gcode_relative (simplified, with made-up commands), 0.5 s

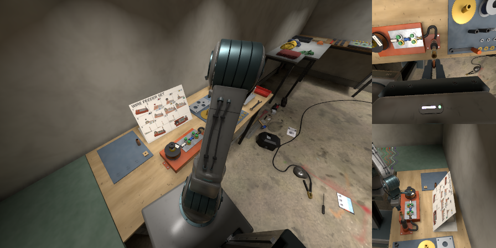R 390 -351 296, 0 0 -100, 19 -98 0, 8. Base. Camera -9 108 764, 57 -36 -73, -54 -84 0

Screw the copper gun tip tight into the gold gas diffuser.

G91 G1 X0.4 Y-0.2 Z-2.2 A0.0 B0.0 C0.0 S0.0
